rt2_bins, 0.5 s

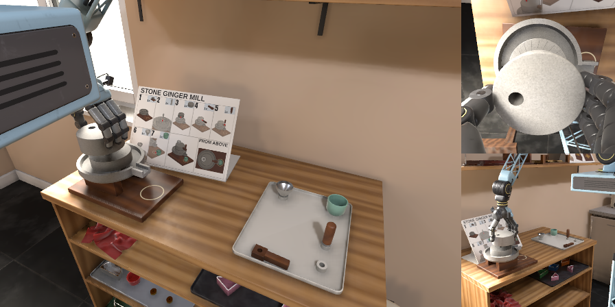R 585 265 214, 5 -2 -100, -20 -98 1, 121, tips 0 -73 176, 30 67 178, 0 71 178, -30 66 178. Camera -44 -301 596, 83 20 -51, 24 -97 2

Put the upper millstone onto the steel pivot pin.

0 128 129 127 128 128 129 78 128 128 128 128 128 128 128 128 128 128 128 128
